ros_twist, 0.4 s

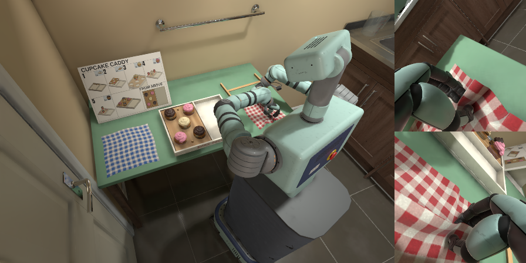R 466 -281 811, 0 2 -100, 35 93 2, 10, tips 14 35 100, 17 59 104, 3 56 103. L 309 -268 811, 0 -1 -100, 34 94 -1, 15, tips 14 -32 100, 18 -59 104, 3 -61 104. Base. Camera -117 566 1717, 50 -37 -78, -58 -81 2

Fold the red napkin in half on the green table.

right_twist: {linear: {x: -0.002, y: 0.001, z: -0.001}, angular: {x: 0.01, y: 0.00, z: 0.02}}
right_gripper: {position: 0.000}
right_thumb: {thumb_x: 0.000, thumb_y: -0.001, thumb_z: 0.003}
right_index: {index_x: 0.000, index_y: -0.005, index_z: 0.000}
right_middle: {middle_x: 0.000, middle_y: -0.007, middle_z: 0.001}
left_twist: {linear: {x: 0.001, y: 0.000, z: -0.002}, angular: {x: -0.01, y: 0.01, z: 0.02}}
left_gripper: {position: 0.000}
left_thumb: {thumb_x: -0.001, thumb_y: -0.009, thumb_z: 0.001}
left_index: {index_x: 0.000, index_y: 0.012, index_z: 0.000}
left_middle: {middle_x: 0.000, middle_y: 0.015, middle_z: 0.000}
cmd_vel: {linear: {x: 0.000, y: 0.000}, angular: {z: 0.000}}
